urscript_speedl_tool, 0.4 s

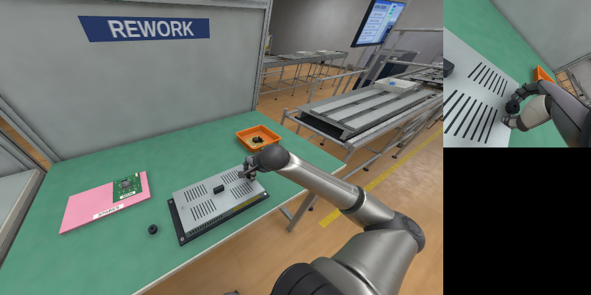R 106 442 373, 0 100 -2, -18 2 98, 33, tips 13 16 105, 20 62 105, 5 62 105, -9 34 55. Base. Camera 1306, 0 63 77, 100 0 0

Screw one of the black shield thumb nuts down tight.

speedl(in_tool([-0.002, -0.003, 0.001, 0.01, 0.00, -2.08]), a=5)
rq_move(150)
set_thumb([0.000, 0.000, 0.000])
set_index([0.000, 0.000, 0.000])
set_middle([0.000, 0.000, 0.000])
set_ring([0.000, 0.000, 0.000])
set_base([0.000, 0.000, 0.000])
